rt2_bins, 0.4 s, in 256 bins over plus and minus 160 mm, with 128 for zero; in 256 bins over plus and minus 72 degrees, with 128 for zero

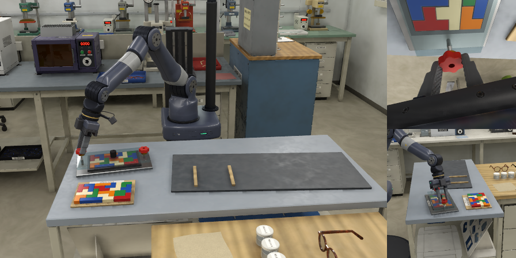R 530 -423 79, 14 -33 -93, 91 40 0, 34. Base. Camera 1923 -145 716, -92 10 -38, 11 99 0

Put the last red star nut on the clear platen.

0 129 128 126 129 128 128 190 128 128 128
